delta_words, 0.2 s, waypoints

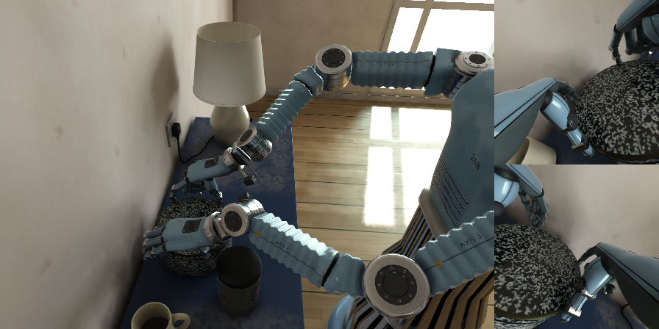R -129 689 666, 0 100 -2, -100 0 -1, 73, tips 16 23 126, 16 155 128, 7 69 81, -9 63 71, -21 60 62. L -151 687 492, 1 100 3, 98 0 -18, 108, tips 16 -23 126, 25 -155 128, 7 -155 127, -11 -156 122, -28 -155 103. Camera 776, 1 64 77, 100 -2 0

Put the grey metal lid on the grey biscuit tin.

R right 2 up 3 away 2 tipnear 1 close 4t504500500i502494502m500500499r500500500l501500500 L up 3 near 3 tipaway 0t505500500i501503501m500500500r500500500l500500500
